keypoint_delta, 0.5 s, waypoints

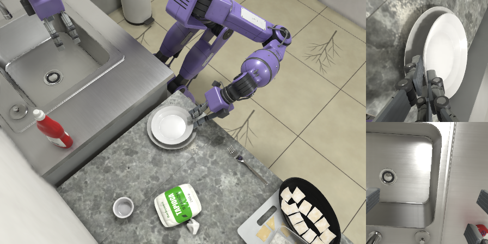R -391 736 694, 0 100 0, 58 0 -81, 128. L 64 999 512, -70 69 -19, -66 -72 -19, 2. Camera 1044, 2 90 44, 100 -3 0

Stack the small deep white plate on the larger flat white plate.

R500500500 L500500500493493498507507502
